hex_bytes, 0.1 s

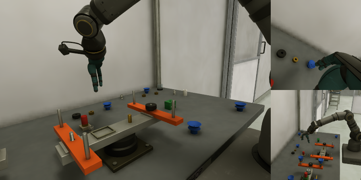R -139 106 528, 1 100 -1, -15 1 99, 80, tips 13 -7 104, 18 86 105, 3 86 106. Base. Camera 247, -1 23 97, 100 6 0

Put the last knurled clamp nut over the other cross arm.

85486F8538007FF69D02C800800800800800800800800800800800800
